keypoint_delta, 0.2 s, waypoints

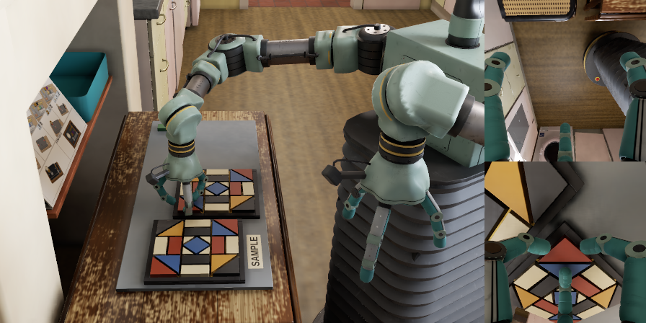R -130 816 1138, 0 100 0, -28 0 96, 42, tips 0 -29 133, 25 14 134, -25 14 134. L 218 547 679, 0 100 0, -51 0 86, 142, tips 0 82 147, 71 -41 147, -71 -41 147. Base. Camera 1600, 1 52 85, 100 -1 0

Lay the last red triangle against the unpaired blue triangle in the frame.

R505470489512500466488500536t500477513i517510511m483510511 L500500500500500500500500500 B500500500
